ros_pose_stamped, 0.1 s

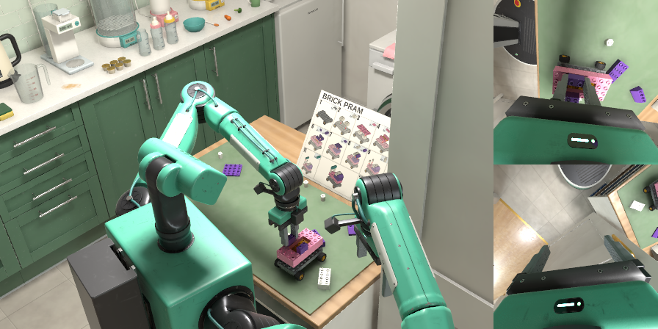R 364 -293 352, 0 0 -100, 30 96 0, 110. L 436 119 108, 0 -1 -100, 98 19 0, 30. Base. Camera -309 -966 1314, 41 70 -58, 83 -55 -8
right_pose: {position: {x: 0.3637, y: -0.2928, z: 0.3519}, orientation: {x: 0.150, y: 0.989, z: 0.000, w: 0.000}}
right_gripper: {position: 0.1100}
left_pose: {position: {x: 0.4365, y: 0.1189, z: 0.1080}, orientation: {x: 0.635, y: 0.772, z: -0.002, w: 0.004}}
left_gripper: {position: 0.0303}
base: {forward: 0.0000, left: 0.0000, turn_left: 0.000}

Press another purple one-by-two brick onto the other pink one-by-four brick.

right_pose: {position: {x: 0.3636, y: -0.2926, z: 0.3520}, orientation: {x: 0.150, y: 0.989, z: 0.000, w: 0.000}}
left_pose: {position: {x: 0.4364, y: 0.1183, z: 0.1045}, orientation: {x: 0.635, y: 0.772, z: -0.002, w: 0.004}}
left_gripper: {position: 0.0000}
base: {forward: 0.0000, left: -0.0001, turn_left: 0.000}
